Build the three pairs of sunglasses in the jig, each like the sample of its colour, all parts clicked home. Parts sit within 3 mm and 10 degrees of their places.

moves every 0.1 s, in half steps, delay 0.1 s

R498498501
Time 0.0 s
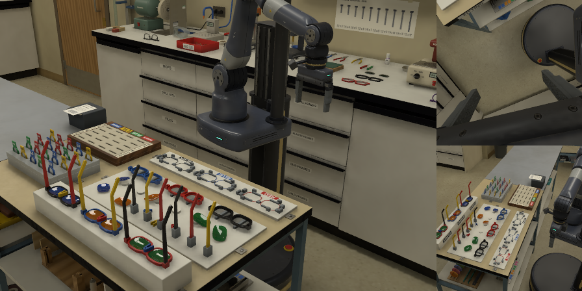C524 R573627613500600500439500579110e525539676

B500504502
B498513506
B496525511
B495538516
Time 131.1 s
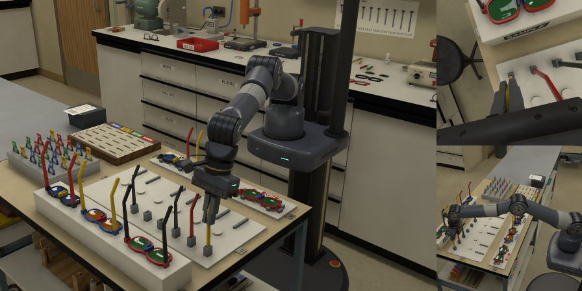C524 R491657488484597482426500568004e529589578

R508480552
R513488582
R517494599
R519500605502500499500
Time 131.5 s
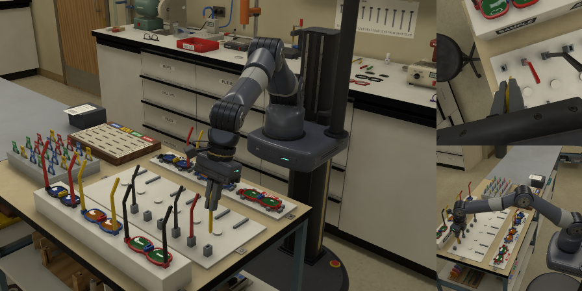C524 R492653498483597482426500568004e531575586

R518504606
R518504606
R519504608502500499500
R521504609
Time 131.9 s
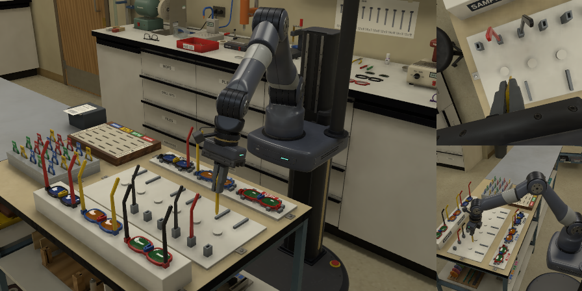C524 R496653520484597482426500568004e535558600

R518504606503500497500
R519504608
R519504608
R518502603
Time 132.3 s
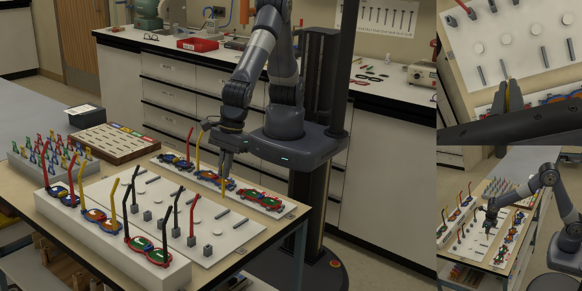C524 R500654543485597483426500568004e538547615

R517502599
R516502592502500499500
R512502569
R508502546
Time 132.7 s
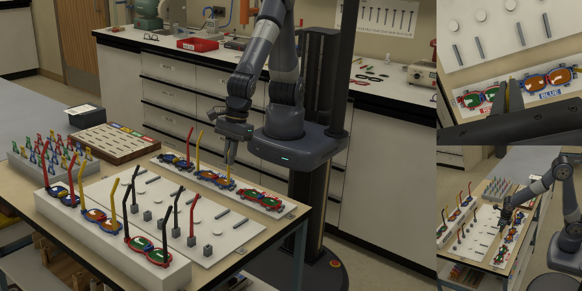C524 R504655564485597483426501567004e543540628

R503502521
hold
hold
hold
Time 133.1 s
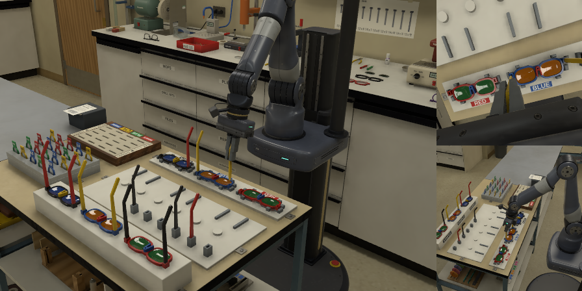C524 R505656570485598483426500567004e544539632

hold
hold
R500500500
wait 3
R498510501500498500500
R498522501502498499500
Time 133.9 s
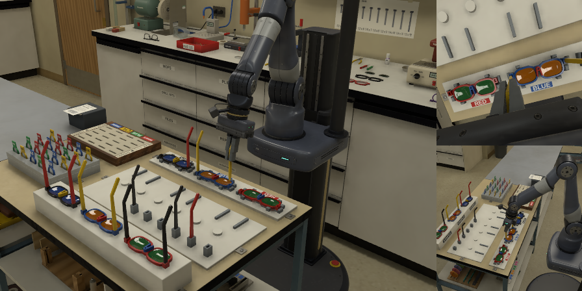C524 R505656570485598483426500567004e544539632

R500526503
R501520502
R501512502
R500508500
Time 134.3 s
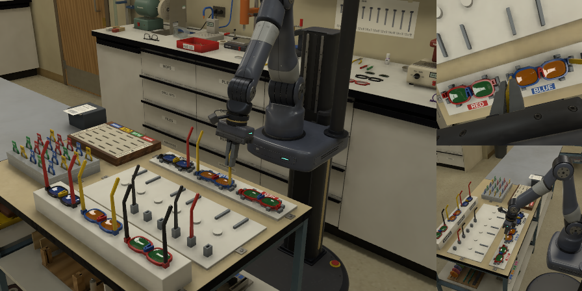C524 R505661570486598484426500567004e542540628

R498504501
hold
hold
R498512501
R497518500
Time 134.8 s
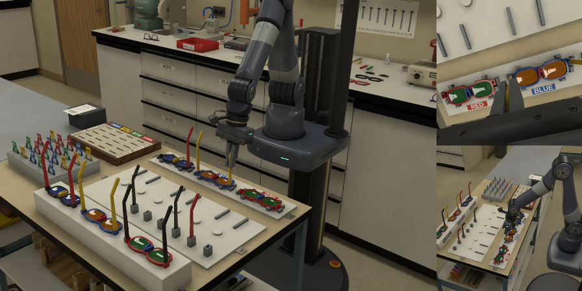C524 R505661570486598484426500567004e541541628

R499520498
R499522498
R499516498
R498510501
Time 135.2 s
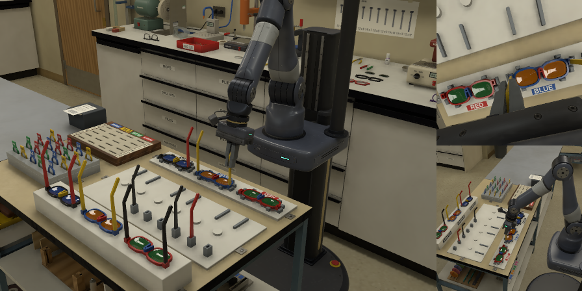C524 R505661570486598484426500567004e541541627

R498508501
hold
hold
R500504500
R500500500500500500519
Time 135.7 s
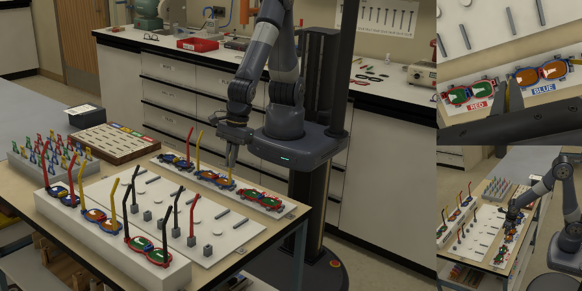C524 R505661570486598484426500567004e541541628

hold
hold
R500498503
R500496503
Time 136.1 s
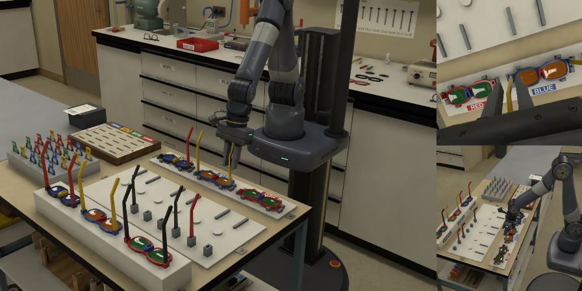C524 R505661570486598484426500567023e541541628

R498484501
R496466498
R488438489
R479414479500500500503
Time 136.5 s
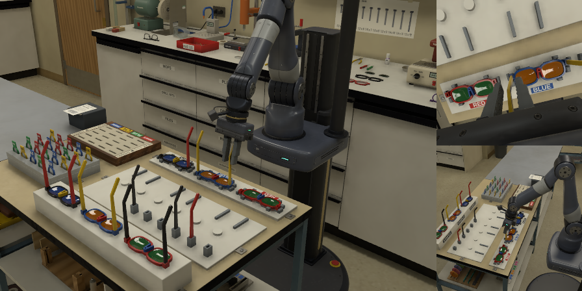C524 R504656569486598484426500567023e543540630

R471398470
R464396465
R456396461
R446404459498500501500
